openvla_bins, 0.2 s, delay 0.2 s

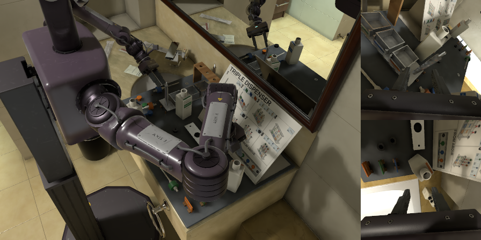R 177 127 1043, 29 68 67, 83 -53 18, 46. L -94 -177 1463, 59 80 4, -33 29 -90, 46. Base. Camera 1080, 1 -68 -73

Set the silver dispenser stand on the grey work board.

128 128 128 128 128 128 107 127 130 125 146 162 124 106 128 128 128
